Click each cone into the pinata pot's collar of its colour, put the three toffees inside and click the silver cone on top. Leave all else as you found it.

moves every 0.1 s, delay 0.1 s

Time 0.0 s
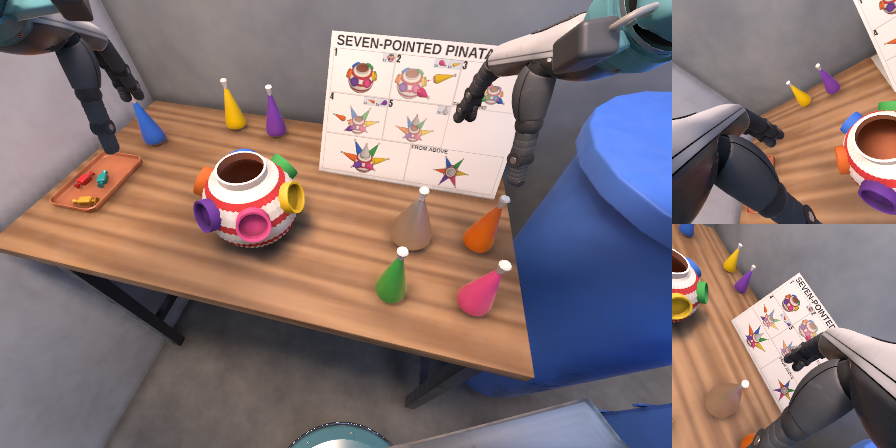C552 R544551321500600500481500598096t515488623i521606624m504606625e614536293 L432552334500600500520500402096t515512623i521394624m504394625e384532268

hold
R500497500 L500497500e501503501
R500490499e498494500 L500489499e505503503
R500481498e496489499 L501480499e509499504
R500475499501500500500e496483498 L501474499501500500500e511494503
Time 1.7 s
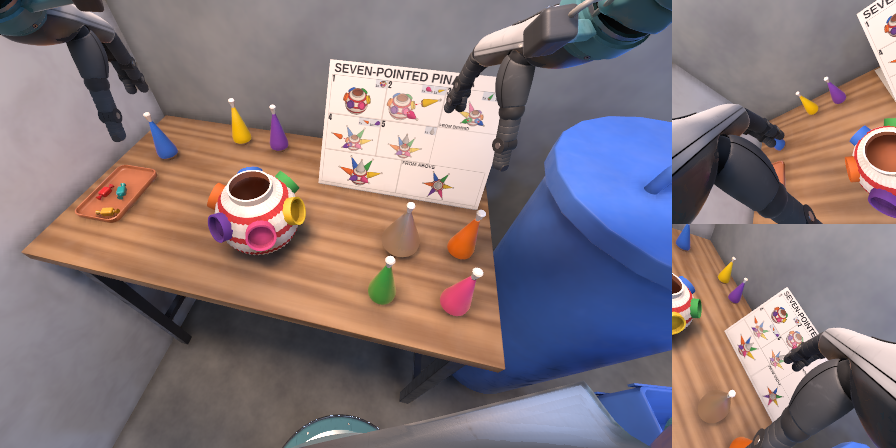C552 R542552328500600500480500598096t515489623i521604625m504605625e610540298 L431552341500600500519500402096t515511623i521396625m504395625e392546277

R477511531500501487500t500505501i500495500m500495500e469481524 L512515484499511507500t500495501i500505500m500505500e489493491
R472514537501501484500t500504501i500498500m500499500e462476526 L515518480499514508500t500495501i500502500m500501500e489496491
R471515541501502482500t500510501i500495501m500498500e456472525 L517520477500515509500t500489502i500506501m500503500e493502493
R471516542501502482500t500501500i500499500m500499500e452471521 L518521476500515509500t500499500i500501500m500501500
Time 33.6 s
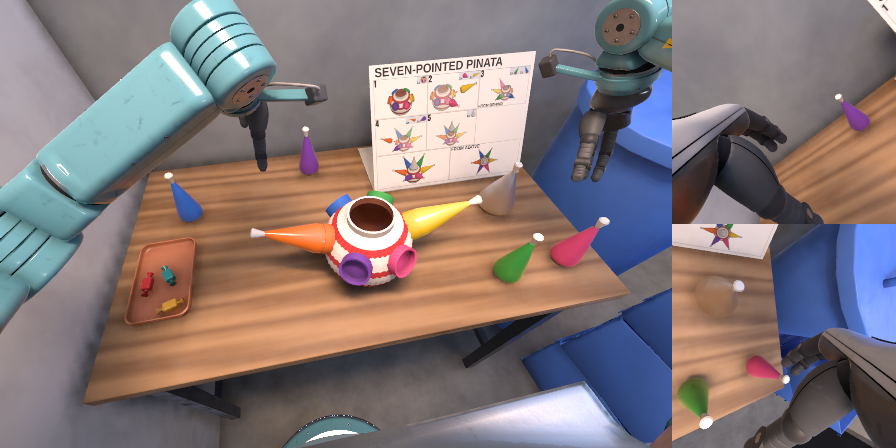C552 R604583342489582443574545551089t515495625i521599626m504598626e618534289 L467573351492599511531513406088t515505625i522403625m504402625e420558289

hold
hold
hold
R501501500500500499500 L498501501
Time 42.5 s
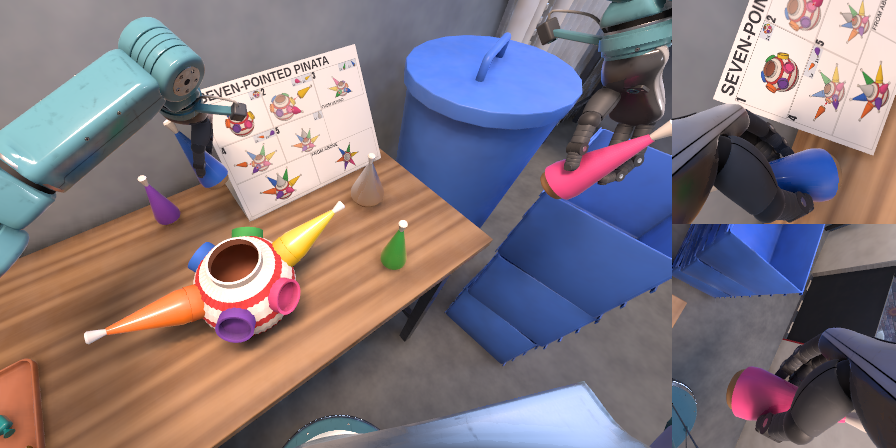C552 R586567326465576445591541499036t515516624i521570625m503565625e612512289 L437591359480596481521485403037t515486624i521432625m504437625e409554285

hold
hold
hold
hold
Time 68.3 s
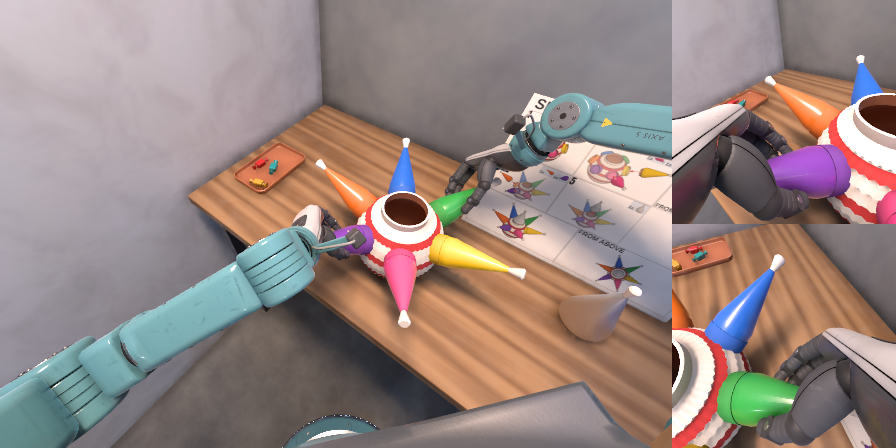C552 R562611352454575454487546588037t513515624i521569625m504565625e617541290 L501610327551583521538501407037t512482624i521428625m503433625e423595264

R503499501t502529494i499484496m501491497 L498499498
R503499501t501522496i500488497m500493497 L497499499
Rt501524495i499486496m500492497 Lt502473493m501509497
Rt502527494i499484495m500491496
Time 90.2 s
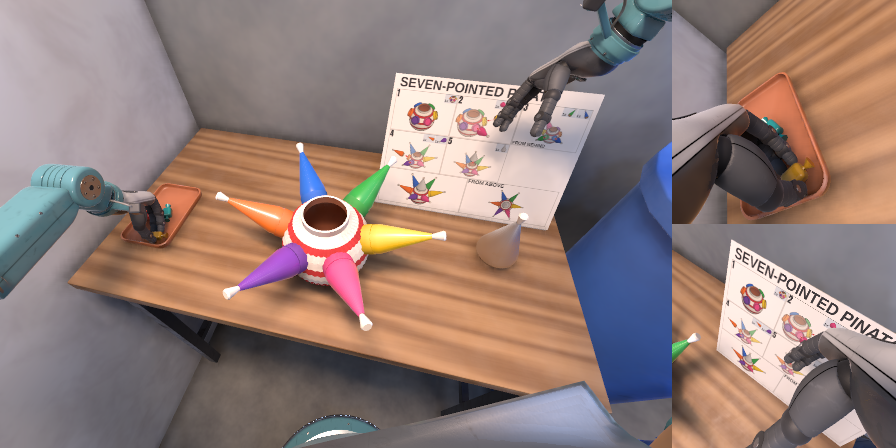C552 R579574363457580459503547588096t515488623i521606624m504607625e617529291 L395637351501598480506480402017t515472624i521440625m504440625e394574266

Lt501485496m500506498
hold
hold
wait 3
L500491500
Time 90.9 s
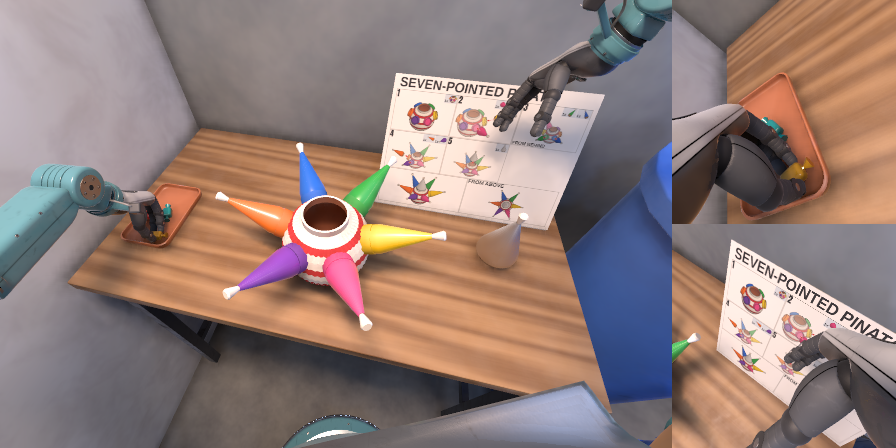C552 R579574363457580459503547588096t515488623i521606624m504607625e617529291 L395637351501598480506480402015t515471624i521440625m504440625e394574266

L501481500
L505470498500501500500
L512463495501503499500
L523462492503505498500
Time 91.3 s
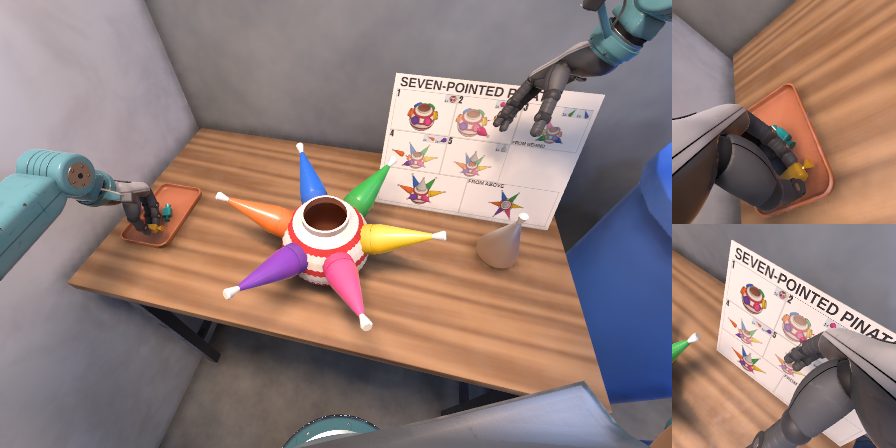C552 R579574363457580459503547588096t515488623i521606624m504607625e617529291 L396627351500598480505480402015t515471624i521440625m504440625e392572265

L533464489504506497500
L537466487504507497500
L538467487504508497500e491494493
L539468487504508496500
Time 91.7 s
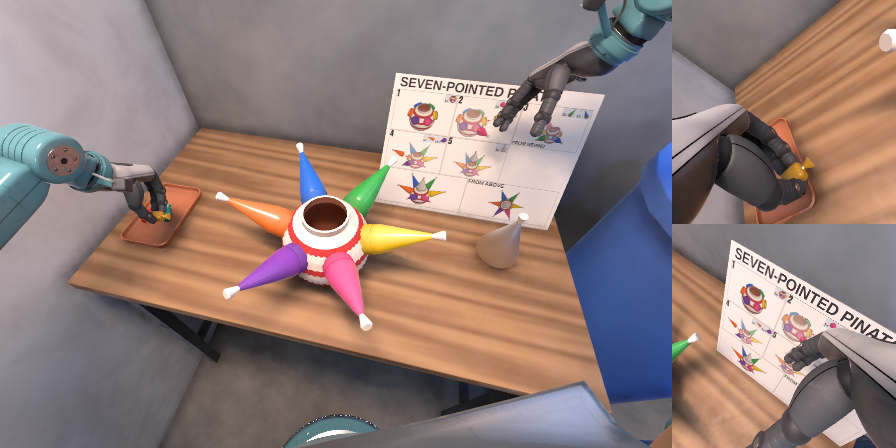C552 R579574363457580459503547588096t515488623i521606624m504607625e617529291 L410612346502599486495487401015t515471624i521440625m504440625e387570261

L539468488504507496500
L541470488504506497500
L543473489504506497500
L545477490503505498500
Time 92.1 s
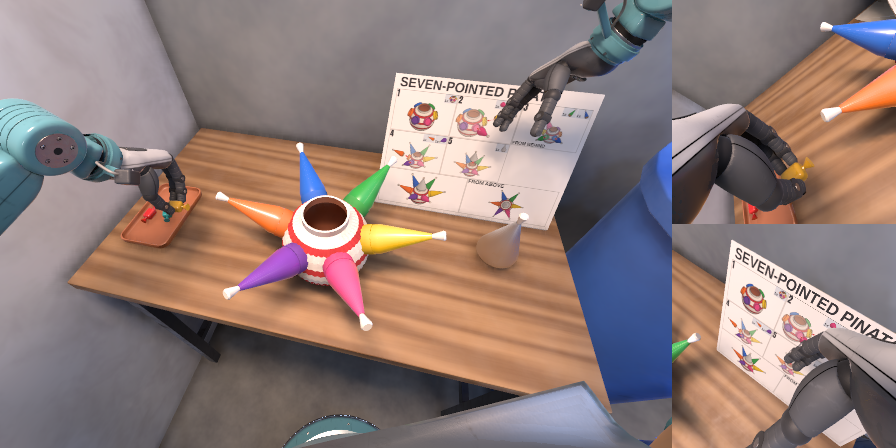C552 R579574363457580459503547588096t515488623i521606624m504607625e617529291 L427599341505600493485494401015t515471624i521440625m504440625e385568260

L547480492502505499500
L549483493502504499500
L550487493502503500500
L551491494
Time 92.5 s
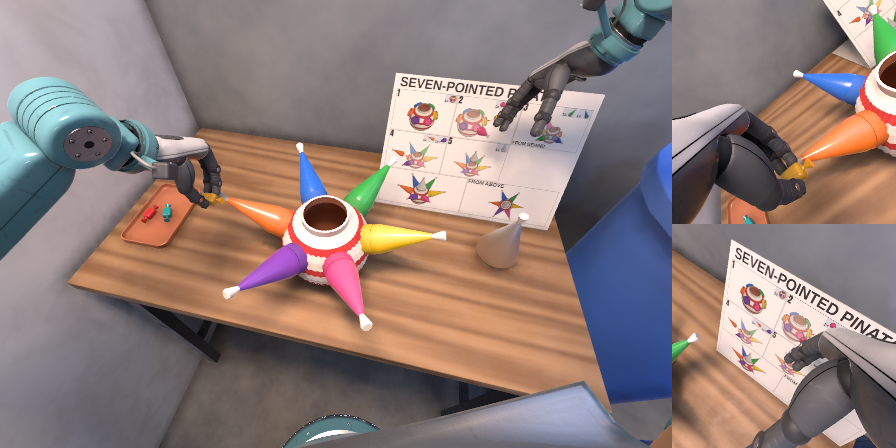C552 R579574363457581459503547588096t515488623i521606624m504607625e617529291 L447591338506600496478498402015t515471624i521440625m504440625e390569266

L552494496501501501500
L552496497501501501500t500486496i500510496m501506497
L552499498501500502500e535498524
L553500498501500503500
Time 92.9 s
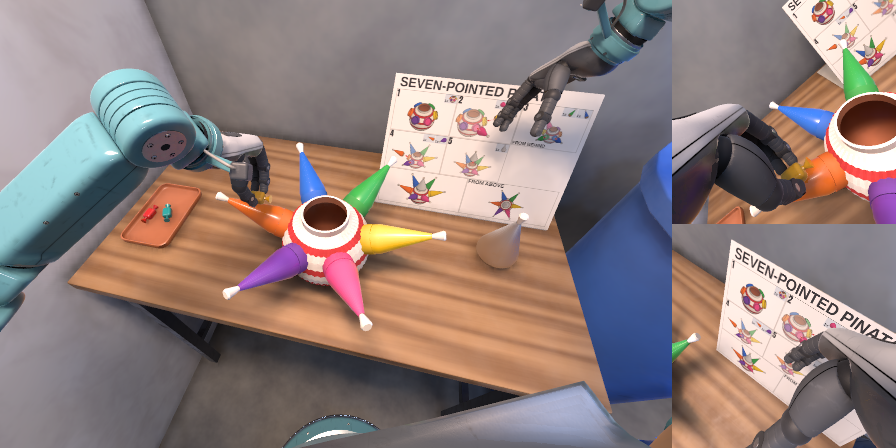C552 R579574363457581459503547588096t515488623i521606624m504607625e617529291 L469589336505600498477499403015t515471624i521441625m504440625e403570276

L552501498501500502500
L548508498501500502500
L541516498
L525523498501500501500
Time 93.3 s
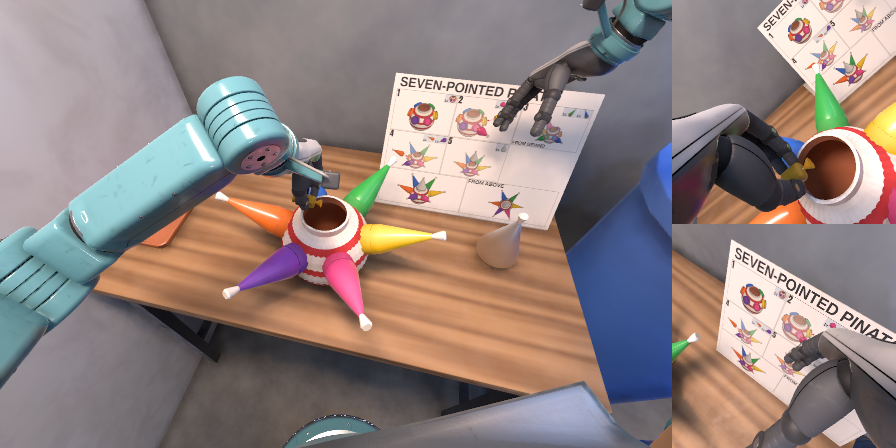C552 R579574363457581459503547588096t515488623i521606624m504607625e616529291 L490591335501600499477499403015t514471624i522441625m505440625e419569284

L510526499
L501522500
L500515500
L500508500
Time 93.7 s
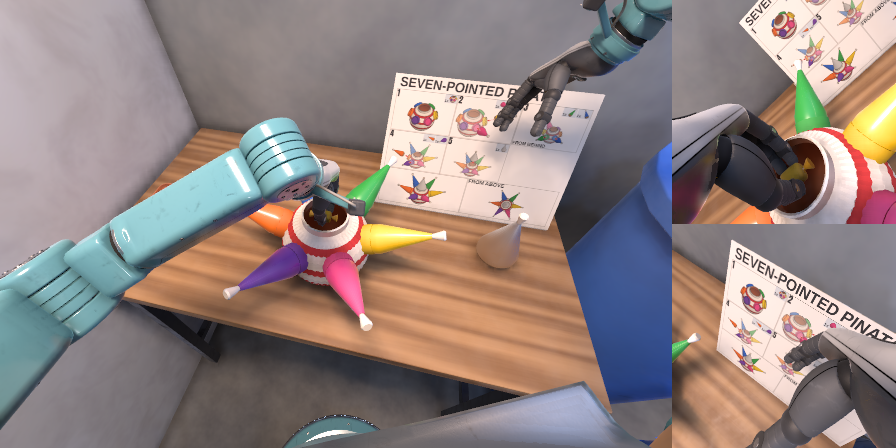C552 R579574363457581459503547588096t515488623i521606624m504607625e617529291 L495600335500600500477500403015t514471624i522441625m505440625e425573284

hold
hold
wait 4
Lt502485496
hold
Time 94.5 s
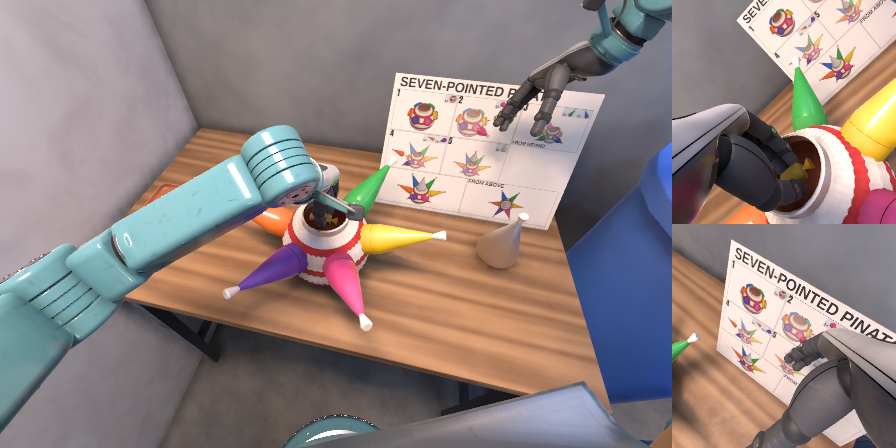C552 R579574363457580459503547588096t515488623i521606624m504607625e617529291 L495602335500600500477500403015t514471624i522441625m505440625e424574283

hold
hold
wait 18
Lt503485496
hold
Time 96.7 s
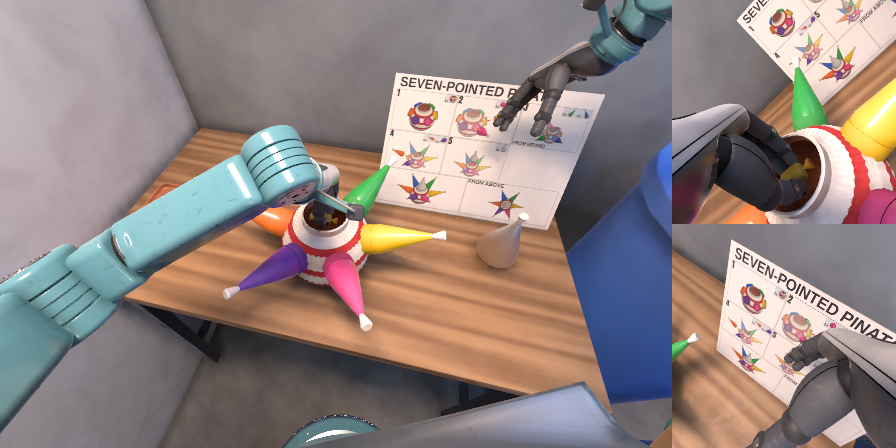C552 R579574363457580459503547588096t515488623i521606624m504607625e617529291 L495602335500600500477500403015t515471624i522441625m505440625e424574283

hold
hold
hold
L500499500t501491498i499506498m500504499
L500498500t500498500i500501500m500501500
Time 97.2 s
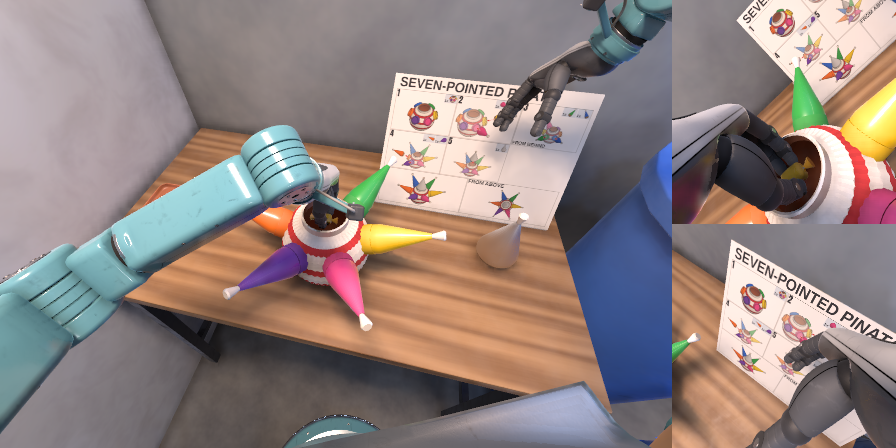C552 R579574363457580459503547588096t515488623i521606624m504607625e617529291 L495601335500600500477500403016t516471624i522441625m505441625e424574283

L500496500t500501500i500499500m500499500
L500493500t500501500i500499500m500498500
L499484500t500502500i500498500m500498500
L495476501499498501500t500502500i500497500m500497500e499485508
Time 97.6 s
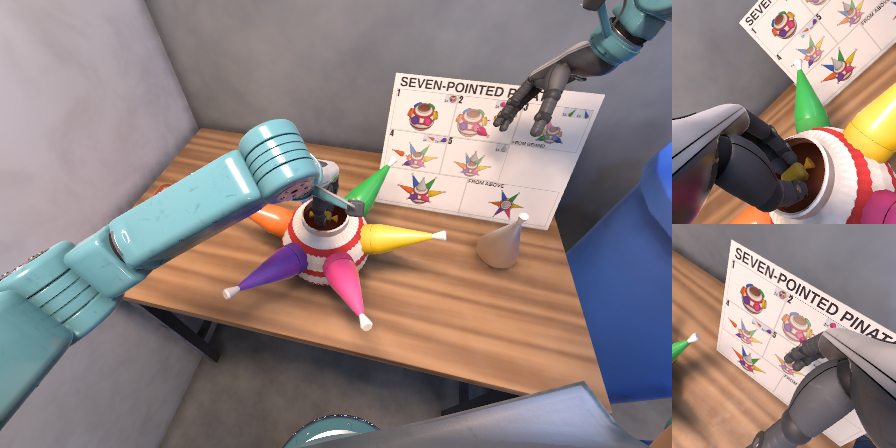C552 R579574363457580459503547588096t515488623i521606624m504607625e617529291 L494599335500600500477500403020t515473625i522439625m505439625e424574283

L481474505499494502500t500507500i500491500m500491500
L467478508498491504500t500511500i500486500m500486500e483478505
L457485510498489505500t500515500i500482500m500483500e476476503
L452490511497487505500i500486500m500486500e476482499
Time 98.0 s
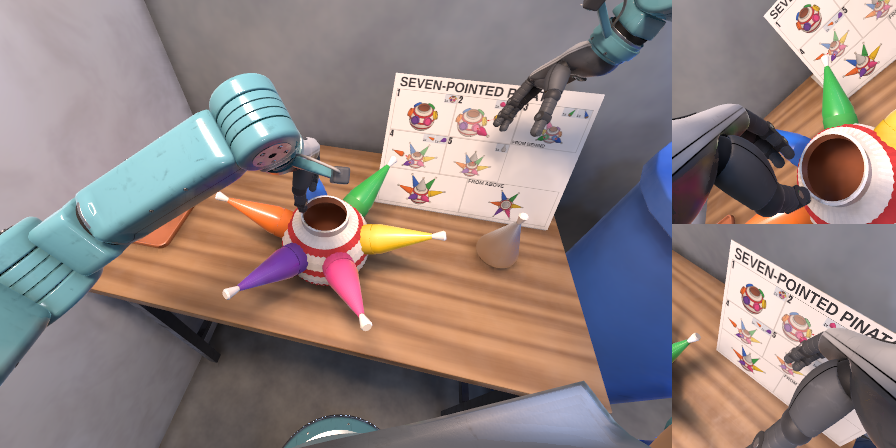C552 R579574363457580459503547588096t515488623i521606624m504607625e617529291 L485589337497600498487497401040t515482625i522427625m504427625e421567286

L450495512497486505500e478490496
L450497513497486505500e480492495
L451502513498486504500
L451506513498487503500
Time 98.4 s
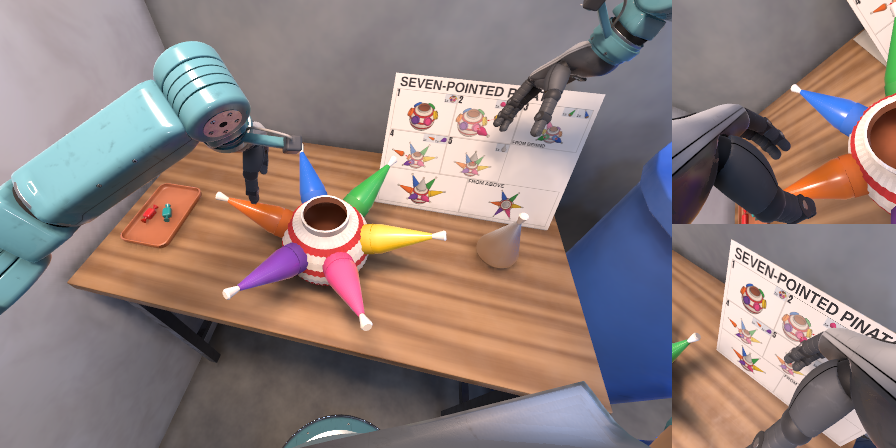C552 R579574363457580459503547588096t515488623i521606624m504607625e617529291 L463587342491599492507493401059t515491625i522417625m504416625e411561285

L451511512499487502500
L452514513500487502500
L453518513500487501500
L454521513500487501500
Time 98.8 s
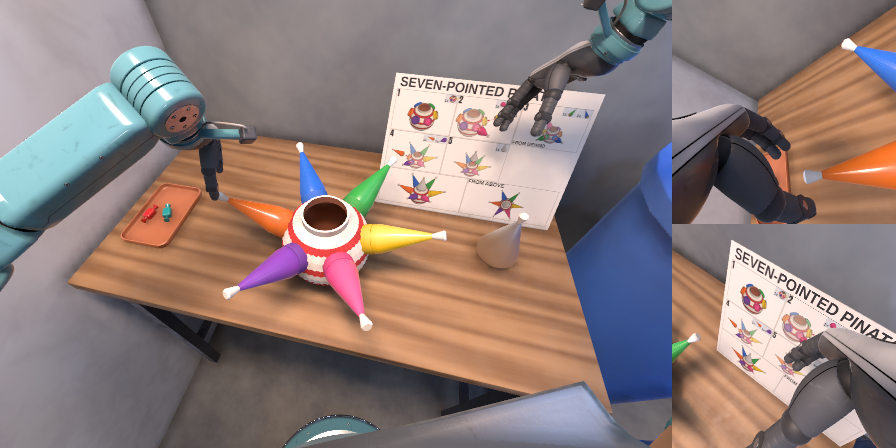C552 R579574363457580459503547588096t515488623i521606624m504607625e617529291 L440593348490599489529492405059t515491625i522417625m504416625e402562280

L455522513501488501500
L457524512502488501500
L457526512503488501500
L458527512503489500500
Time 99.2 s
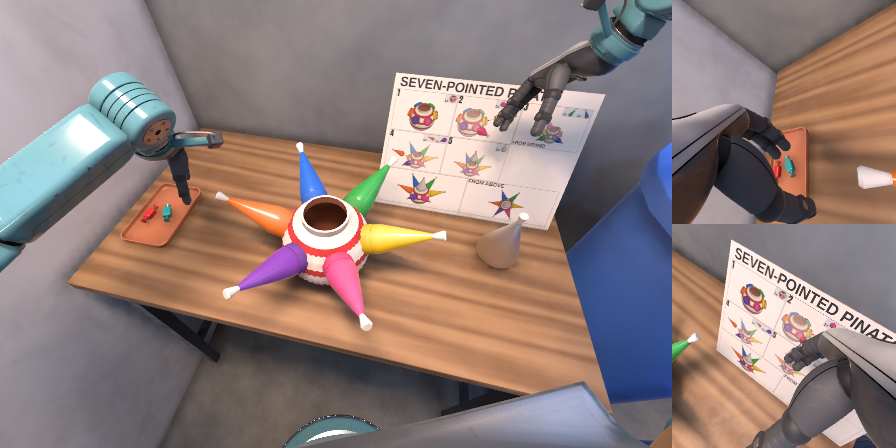C552 R579574363457581459503547588096t515488623i521606624m504607625e617529291 L424602353491599489544493410059t515491625i522416625m504416625e399564276

L458528512502489500500
L458528512502489500500
L458528512503489501500
L459527513503489501500
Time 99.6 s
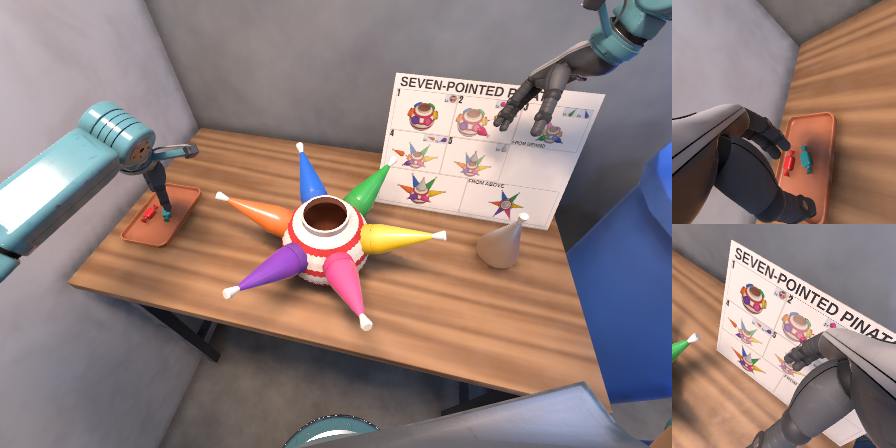C552 R579574363457581459503547588096t515488623i521606624m504607625e617529291 L405614358493599490558496419059t515491625i522416625m504416625e398567274

L461526512503489501500
L464525511503490501500
L471520509502492501500
L479514507501494501500
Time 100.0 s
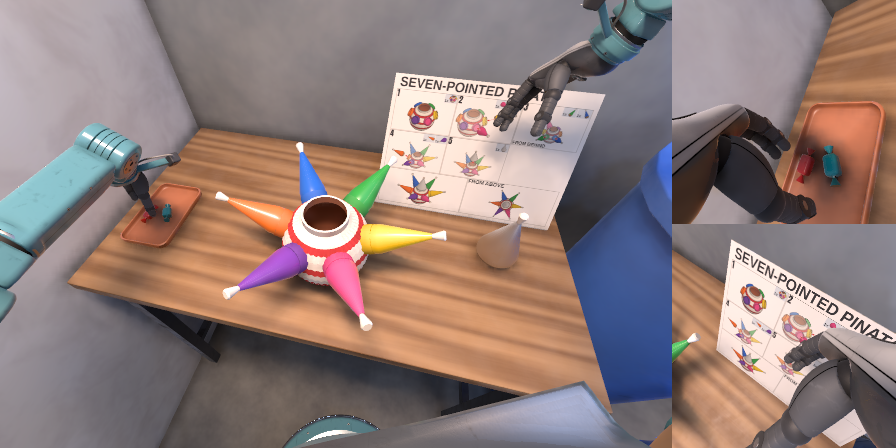C552 R579574363457581459503547588096t515488623i521606624m504607625e617529291 L388626363494599492571499429059t515491625i522416625m504416625e403568277

L489507504501497501500
L497502502
L500500501501500500500
hold
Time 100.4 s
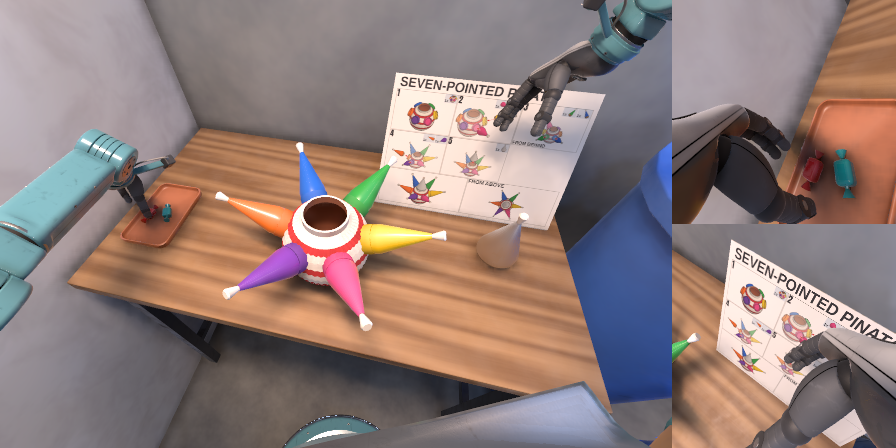C552 R579574363457581459503547588096t515488623i521606624m504607625e617529291 L385627364493599492573500431059t515491625i522416625m504416625e405568278

hold
hold
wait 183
L501508502500501500500
L502516504500502500500
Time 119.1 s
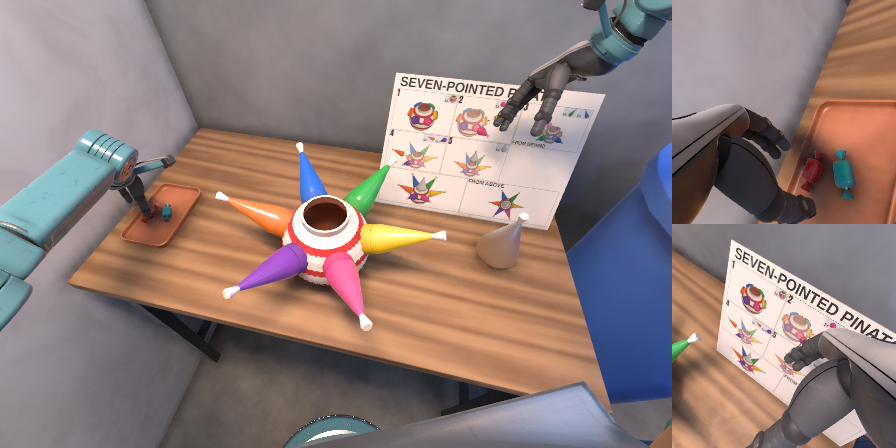C552 R579574363457580459503547588096t515488623i521606624m504607625e617529291 L385628365493600493573500431059t515491625i522416625m504416625e405568278

L503517503
L502513501
L504508497
L507503494
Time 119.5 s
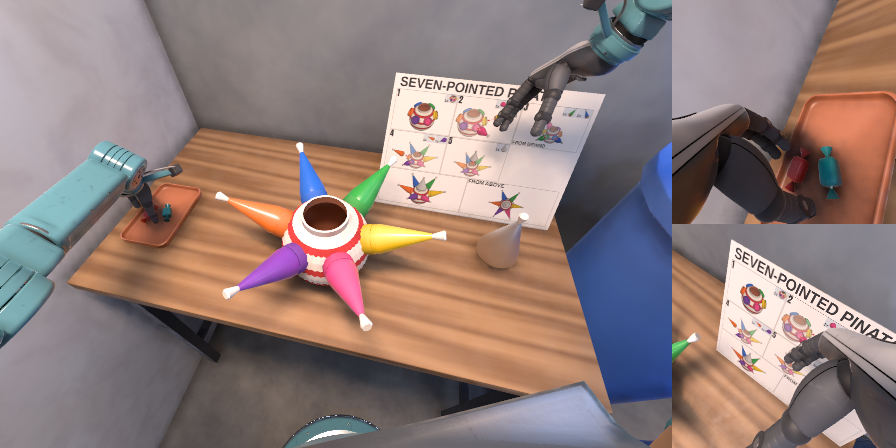C552 R579574363457581459503547588096t515488623i521606624m504607625e617529291 L386634365493600493571500430059t515491625i522416625m504416625e409569280

L509501491
L510500491
L509500491
L508500491e490502492
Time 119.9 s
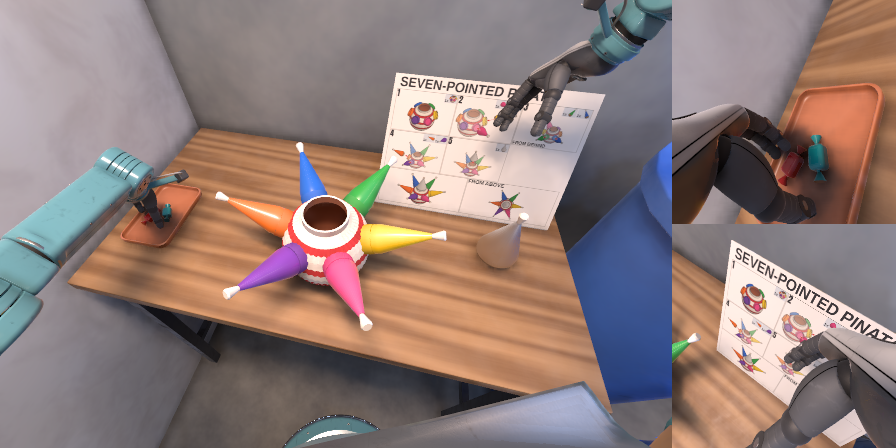C552 R579574363457580459503547588096t515488623i521606624m504607625e617529291 L390634362493600493571500430059t515491625i522416625m504416625e405573275

L505500494
hold
hold
hold
hold
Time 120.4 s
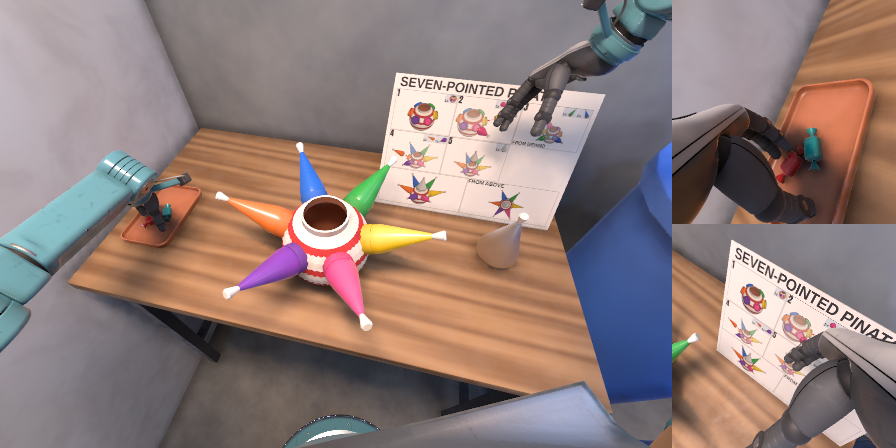C552 R579574363457580459503547588096t515488623i521606624m504607625e617529291 L392634360493600493571500430059t515491625i522416625m504416625e403573274

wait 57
L497501502501498499500t500496500i499503500m500503500
L494501503502495498500t500493500i499505500m500505500
L494500504503493498500i500505500m500505500
L494499503503493498500t500495500i500505500m500505500
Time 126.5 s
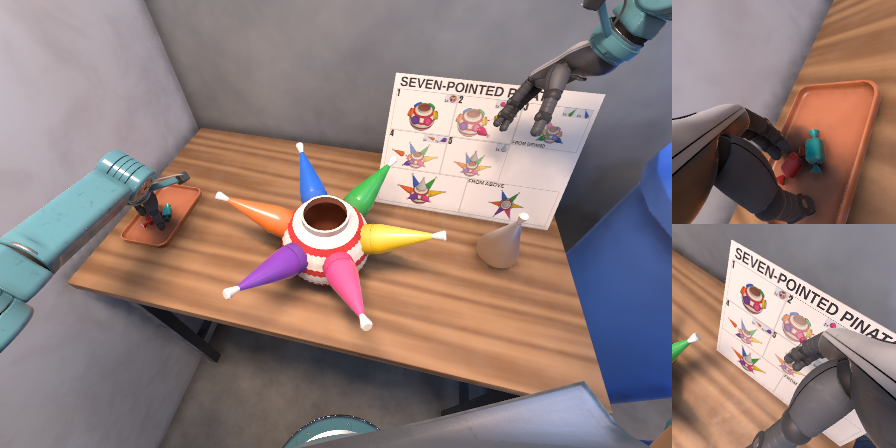C552 R579574363457581459503547588096t515488623i521606624m504607625e617529291 L391635361495600494574500432054t515487625i521419625m504419625e404573275

L494499503503493498500t500496500i500505500m500505500
L494500503503493498500t500496500i500505500m500505500
L496500503503494498500t500496500i500505500m500505500
L496500502502494498500t500496500i500505500m500505500
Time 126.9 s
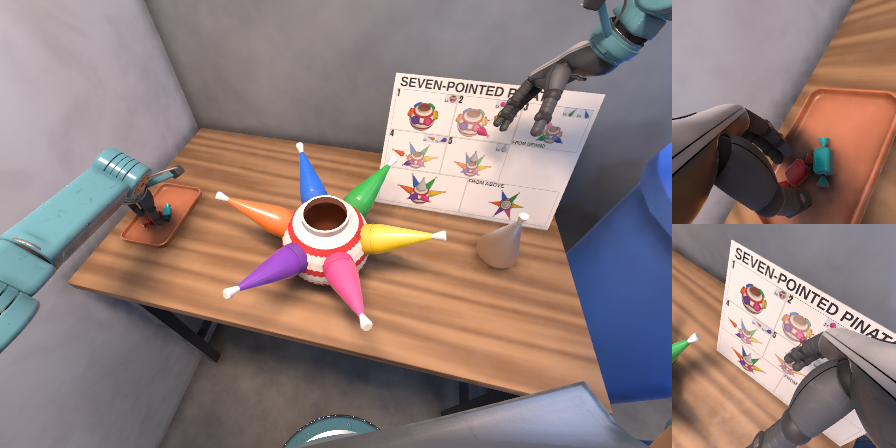C552 R579574363457581459503547588096t515488623i521606624m504607625e617529291 L388634362498600498580500440042t515482625i521425625m505425625e405572276

L497503501501496499500t500495500i500505500m500505500
L499507500t500495500i500505500m500505500
L501508500t500495500i500505500m500505500
L501505500t500495500i500505500m500505500
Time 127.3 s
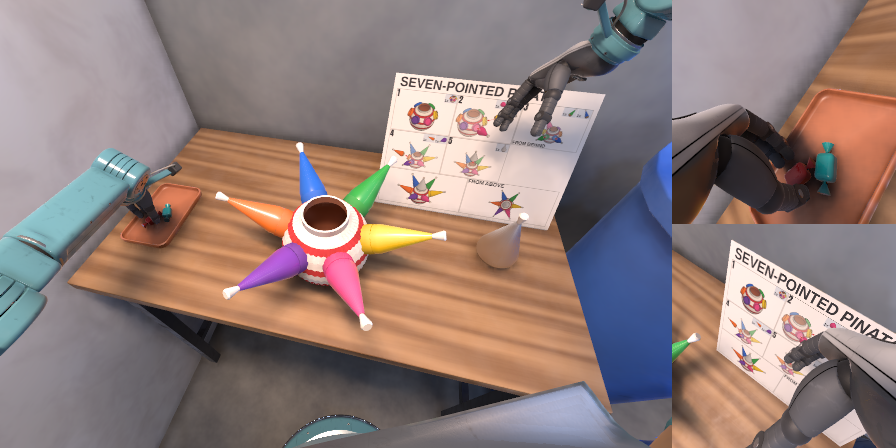C552 R579574363457581459503547588096t515488623i521606624m504607625e617529291 L387636363500600500584500445030t515476625i521432625m505431625e407572277

Lt500494500i500505500m500505500
Lt500494500i500505500m500505500
Lt500495500i500505500m500505500
Lt500498500i500501500m500501500
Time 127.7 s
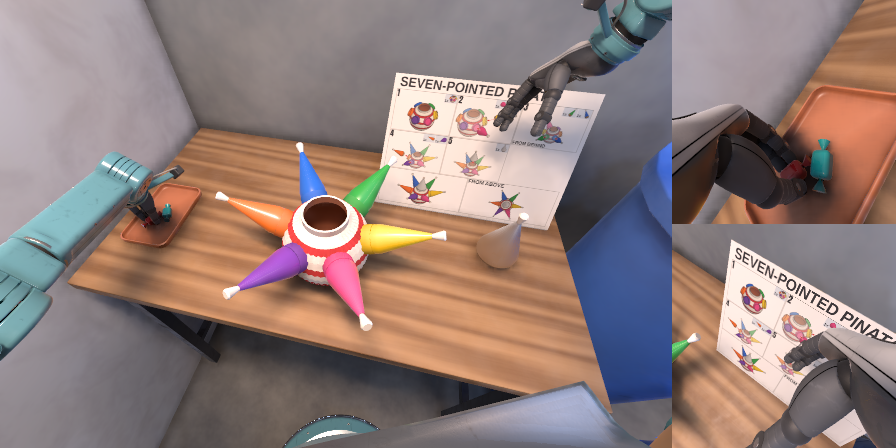C552 R579574363457580459503547588096t515488623i521606624m504607625e617529291 L387637363500600500584500445018t516471625i521437625m505437626e407572277

Lt500493498i500504499m500502499
Lt501486495i500507497m500503498
Lt501483494i499510496m500505497
hold
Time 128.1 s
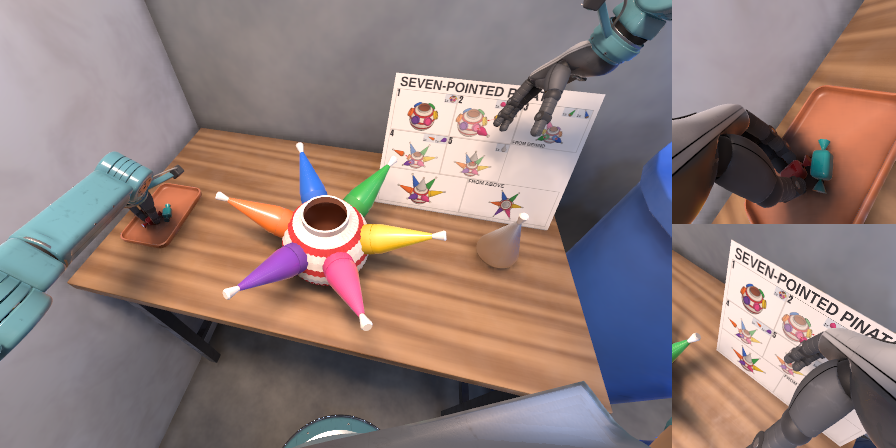C552 R579574363457580459503547588096t515488623i521606624m504607625e617529291 L387637363500600500584500445016t516469625i521438626m505438626e407572277

Lt501484495i499511497m500506498
hold
hold
hold
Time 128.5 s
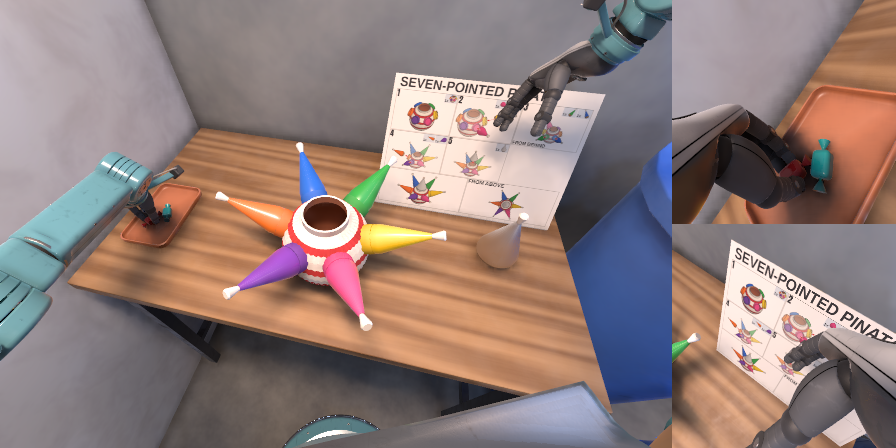C552 R579574363457580459503547588096t515488623i521606624m504607625e617529291 L387637363500600500584500445015t516468624i520438626m504438625e407572277

hold
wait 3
L500492500
L501481500
L507469499500501500500
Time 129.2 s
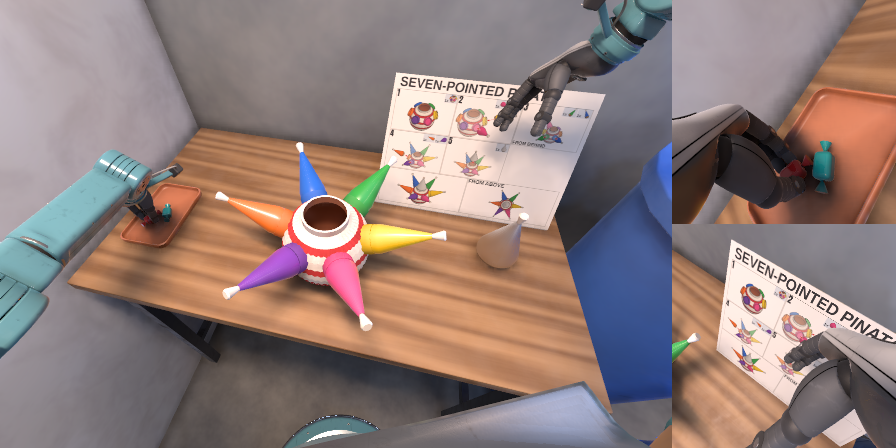C552 R579574363457580459503547588096t515488623i521606624m504607625e617529290 L387635363500600500584500445015t516468624i520439626m504438625e407572277

L516463498501503500500
L528462496501505499500
L539466495501506499500e491495496
L545468494501507499500
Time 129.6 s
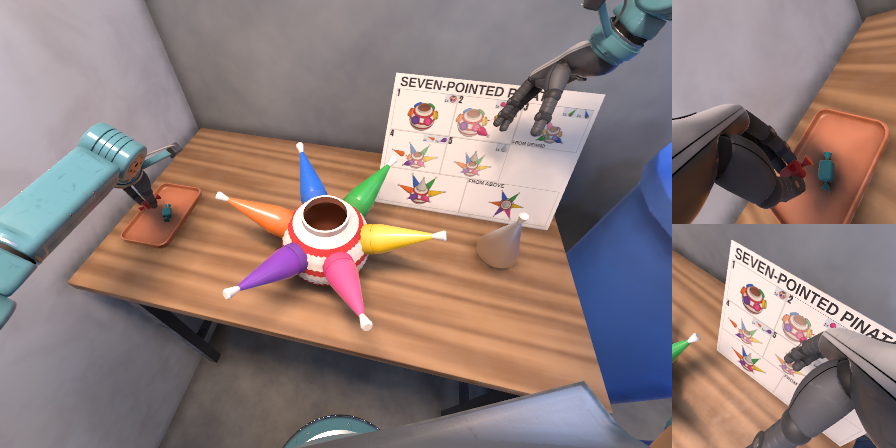C552 R579574363457580459503547588096t515488623i521606624m504607625e617529291 L396620362501600502581501441015t516468624i520439626m504438625e401570274

L547469494501508499500
L546469494500508498500
L547469495500508498500
L548469494501508499500
